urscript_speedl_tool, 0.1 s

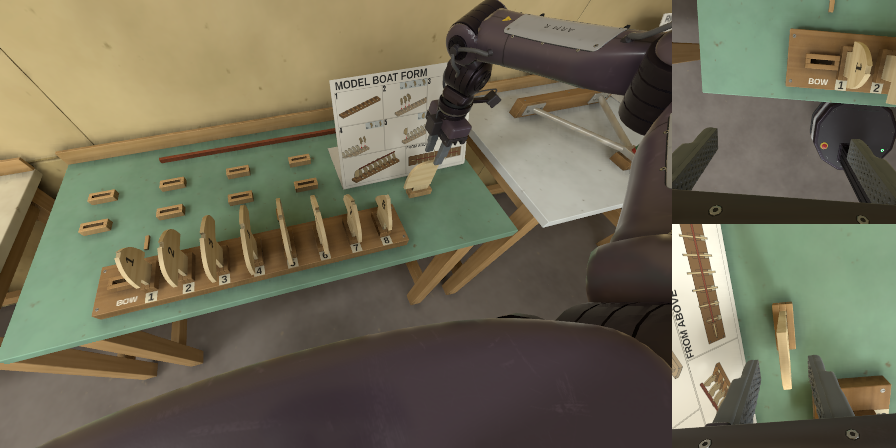R 257 487 527, 0 100 0, 25 0 -97, 40. L -555 316 150, 0 100 0, 97 0 25, 110. Base. Head -14 57. Camera 647, 0 84 54, 100 0 0

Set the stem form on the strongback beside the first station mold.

speedl(in_tool([-0.013, 0.008, 0.090, 0.00, 0.00, 0.00]), a=5) # right
rq_move(191) # right
speedl(in_tool([0.000, 0.000, 0.000, 0.00, 0.00, 0.00]), a=5) # left
rq_move(0) # left
set_base([0.000, 0.000, 0.00])
set_head([0.00, 0.00])
